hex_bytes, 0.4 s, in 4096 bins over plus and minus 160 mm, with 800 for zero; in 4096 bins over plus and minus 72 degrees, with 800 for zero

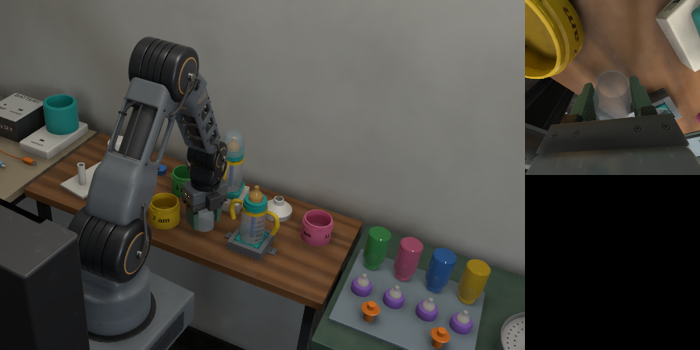R -55 938 1134, -1 100 0, 81 1 59, 51. Base. Camera 980, 5 58 82, 100 -9 0

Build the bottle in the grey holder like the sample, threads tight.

7B182A41280080080081A800800800
